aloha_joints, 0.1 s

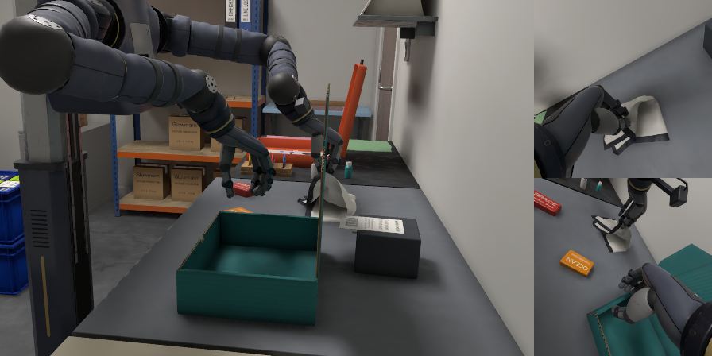R joints 62 74 -87 139 45 -49 39, 376 -188 116, 0 0 -100, 78 62 0, 36, tips 15 21 125, 21 72 125, 4 72 125, -13 73 122, -27 75 109. L joints 83 20 -103 102 43 -85 106, 538 39 103, 0 0 -100, -96 -28 0, 0, tips 15 -39 125, 21 -53 126, 4 -50 127, -13 -47 121, -28 -49 109. Torso joints 719. Base. Camera 522 -1161 386, -10 97 -24, 99 11 3
[1.445, 0.353, -1.800, 1.786, 0.759, -1.490, 1.855, 0.00, 0.015, -0.039, 0.125, 0.021, -0.053, 0.126, 0.004, -0.050, 0.127, -0.013, -0.047, 0.121, -0.028, -0.049, 0.109, 1.090, 1.298, -1.520, 2.434, 0.778, -0.855, 0.675, 0.38, 0.015, 0.021, 0.125, 0.021, 0.072, 0.125, 0.004, 0.072, 0.125, -0.013, 0.073, 0.122, -0.027, 0.075, 0.109, 0.719, 0.000, 0.000, 0.000]

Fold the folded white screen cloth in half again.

[1.476, 0.426, -1.806, 1.797, 0.755, -1.310, 1.628, 0.00, 0.021, -0.083, 0.100, 0.018, -0.027, 0.114, 0.005, -0.035, 0.118, -0.013, -0.047, 0.121, -0.028, -0.048, 0.109, 1.090, 1.297, -1.520, 2.434, 0.778, -0.855, 0.675, 0.38, 0.015, 0.021, 0.125, 0.021, 0.073, 0.125, 0.004, 0.072, 0.125, -0.013, 0.073, 0.122, -0.027, 0.075, 0.109, 0.719, 0.000, 0.000, 0.000]
